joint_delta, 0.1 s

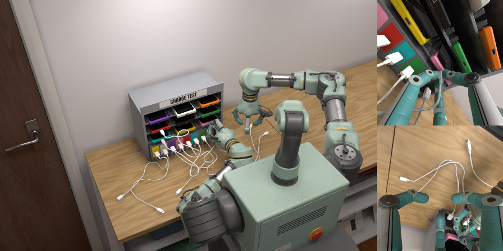R joints 92 39 -95 93 124 -104 1, 532 -221 121, 0 0 -100, 9 100 0, 48, tips 0 -32 133, 27 16 133, -27 16 132. L joints 40 -7 -67 81 -18 -88 -79, 621 -108 104, 99 2 -12, 12 0 99, 1, tips 0 12 143, 5 -4 146, -4 -5 145. Torso joints 392. Base. Camera -543 495 1253, 69 -30 -66, -42 -91 -3

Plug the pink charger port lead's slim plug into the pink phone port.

R498498501494500500496499t500501500i500500500m501500500 L507503495485488513510547t500469477i462524454m538525455 B500500500
